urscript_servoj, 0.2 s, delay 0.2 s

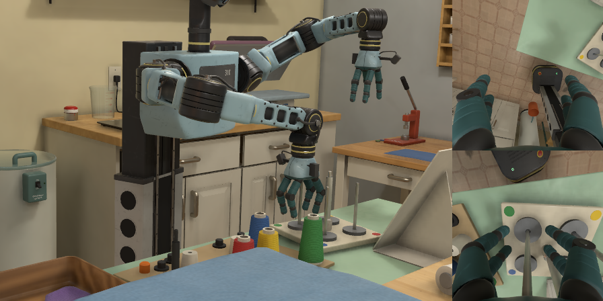R joints 90 39 -102 108 85 -79 4, 432 -117 66, 0 -1 -100, 41 91 -1, 54, tips 19 -35 131, 19 35 131, -19 35 131, -19 -35 131. L joints 141 57 -123 99 117 -98 126, 449 299 315, 0 0 -100, 0 -100 0, 112, tips 19 66 131, 19 -66 131, -19 -66 131, -19 66 131. Torso joints 711. Base. Camera 1075 -1655 524, -48 86 -19, 87 49 3
servoj([1.5649, 0.6746, -1.7843, 1.8906, 1.4897, -1.3707, 0.0767]) # right
rq_move(131) # right
set_thumb([0.019, -0.035, 0.131]) # right
set_index([0.019, 0.035, 0.131]) # right
set_middle([-0.019, 0.035, 0.131]) # right
set_ring([-0.019, -0.035, 0.131]) # right
servoj([2.4653, 0.9945, -2.1456, 1.7207, 2.0445, -1.7134, 2.1946]) # left
rq_move(0) # left
set_thumb([0.019, 0.066, 0.131]) # left
set_index([0.019, -0.066, 0.131]) # left
set_middle([-0.019, -0.066, 0.131]) # left
set_ring([-0.019, 0.066, 0.131]) # left
set_torso([0.711])
set_base([0.000, 0.000, 0.0000])

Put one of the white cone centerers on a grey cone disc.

servoj([1.6848, 0.6998, -1.7130, 1.9268, 1.6207, -1.4810, 0.0608]) # right
rq_move(193) # right
set_thumb([0.019, -0.023, 0.130]) # right
set_index([0.019, 0.021, 0.130]) # right
set_middle([-0.019, 0.021, 0.130]) # right
set_ring([-0.019, -0.021, 0.130]) # right
servoj([2.4633, 0.9959, -2.1423, 1.7214, 2.0433, -1.7148, 2.1955]) # left
set_base([0.000, 0.000, 0.0001])
